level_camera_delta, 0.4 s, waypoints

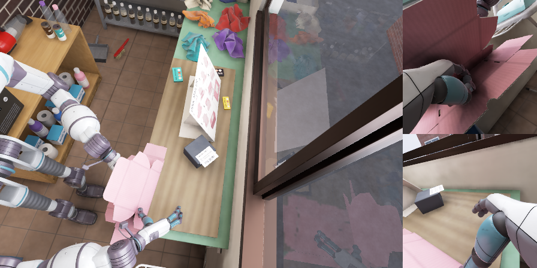R -69 1068 136, -3 72 69, 100 2 3, 119, tips 24 -25 145, 30 140 147, 6 141 149. L -211 1130 267, 29 94 -20, -78 35 51, 0, tips 44 -96 118, 40 -135 150, 7 -50 80. Base. Camera 1949, 10 90 43, 99 -11 0

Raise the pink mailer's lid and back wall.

R555498476500510495500t498498499i500500500m501501500 L501504500502500502500t500501501i500506503m500500500 B500500500
